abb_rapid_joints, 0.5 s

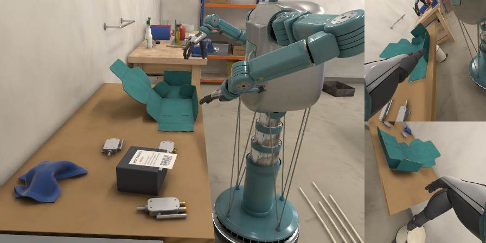R joints -18 58 38 132 82 -76 -13, 354 -362 1013, 5 3 -100, 82 57 6, 96, tips 18 -11 124, 21 106 124, 4 107 125. L joints 70 105 -94 128 121 -35 -67, 288 343 934, 5 -9 -100, -47 88 -10, 30, tips 57 -104 74, 26 -143 97, 4 -153 102. Torso joints 332. Base. Camera 415 1293 1331, 0 -92 -40, -100 -1 2
T_ROB_R: MoveAbsJ [-18.3,57.8,37.6,131.8,81.9,-75.8,-13.0], vmax, fine, tool0;
T_ROB_R: g_MoveTo 96.0;
T_ROB_R: Set_thumb [17.8,-10.5,123.7];
T_ROB_R: Set_index [21.4,106.1,124.1];
T_ROB_R: Set_middle [4.2,106.8,125.2];
T_ROB_L: MoveAbsJ [70.0,105.2,-94.3,127.7,121.1,-34.6,-67.4], vmax, fine, tool0;
T_ROB_L: g_MoveTo 29.6;
T_ROB_L: Set_thumb [56.6,-103.5,74.5];
T_ROB_L: Set_index [26.5,-143.0,96.9];
T_ROB_L: Set_middle [3.8,-153.2,102.1];
Set_torso [331.9];
Set_base [0.0,0.0,0.0];

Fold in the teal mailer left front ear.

T_ROB_R: MoveAbsJ [-9.2,67.6,21.5,137.5,73.2,-69.9,7.6], vmax, fine, tool0;
T_ROB_R: g_MoveTo 85.4;
T_ROB_R: Set_thumb [15.2,-3.1,124.7];
T_ROB_R: Set_index [21.3,96.5,125.4];
T_ROB_R: Set_middle [4.2,96.6,125.2];
T_ROB_L: MoveAbsJ [69.6,103.8,-95.6,127.1,121.7,-33.6,-69.2], vmax, fine, tool0;
T_ROB_L: g_MoveTo 29.2;
T_ROB_L: Set_thumb [55.2,-103.9,74.0];
T_ROB_L: Set_index [26.4,-143.1,97.3];
T_ROB_L: Set_middle [3.9,-153.3,102.0];
Set_base [0.0,0.1,0.0];
